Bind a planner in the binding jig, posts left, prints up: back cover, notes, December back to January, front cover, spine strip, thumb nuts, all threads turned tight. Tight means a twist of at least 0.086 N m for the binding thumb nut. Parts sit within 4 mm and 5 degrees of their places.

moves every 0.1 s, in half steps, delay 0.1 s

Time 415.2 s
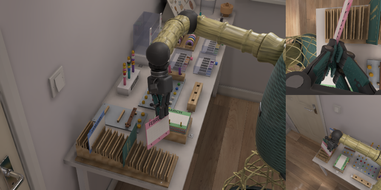C540 R522722487509593463425531558002e562696620

R524512534475524487500e562558566
R523512532475524487500e562554560
R523512532475524487500
R524514534472524486500
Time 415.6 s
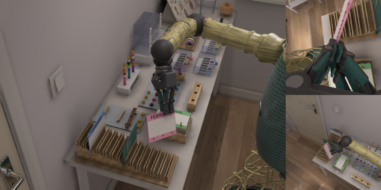C540 R528725495509583444440549563002e575707634

R522512534473524488500
R522516534475526487500e581548552
R523516532475524487500
R523518532473524488500
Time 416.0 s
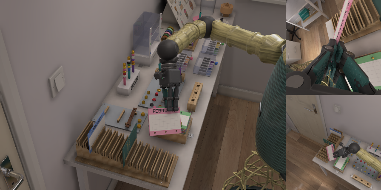C540 R532728502504569428457566562002e593717645

R522516534473524488500
R522516534475526487500
R522518534475526487500e594530537
R524520534473524488500
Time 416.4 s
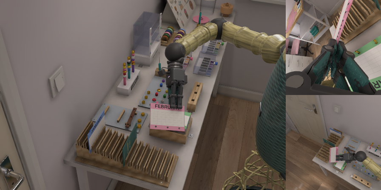C540 R537731509495554416475581554002e613723654

R524520534473524488500
R522520534475524487500
R522520534475524487500
R519520533475524489500
